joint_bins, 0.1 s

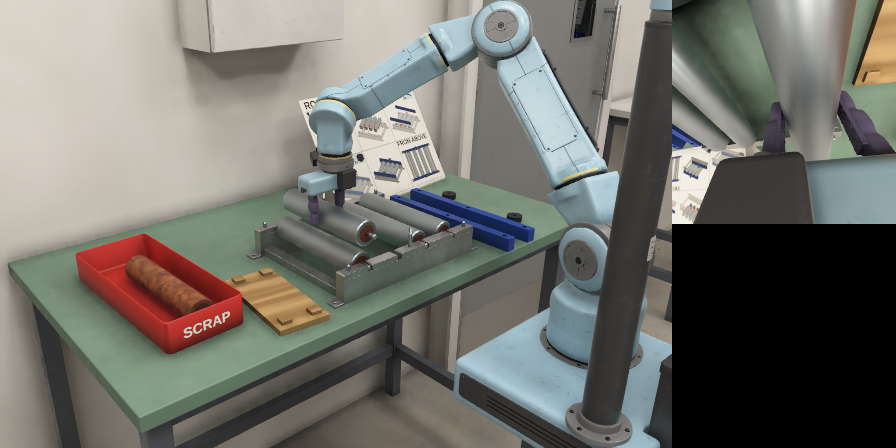R joints 11 35 48 101 -50 69 -148, 522 183 124, 0 -2 -100, 3 100 -2, 49. Torso joints 479. Base. Camera -399 951 589, 71 -59 -38, -64 -77 -1

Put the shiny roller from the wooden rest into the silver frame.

138 130 129 129 126 126 119 141 128 128 128 128
